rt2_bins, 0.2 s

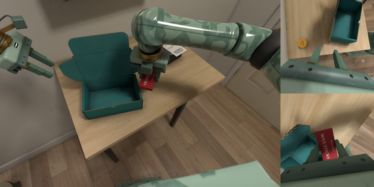R 482 -107 117, 13 -7 -99, -45 -90 0, 49. L 539 233 163, 10 -47 -88, -100 -4 -9, 40. Base. Head -10 55. Camera 155 -13 498, 56 -10 -82, -18 -98 0

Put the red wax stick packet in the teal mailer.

0 125 163 124 128 128 156 148 128 128 128 128 128 128 162 128 128 128 128 128
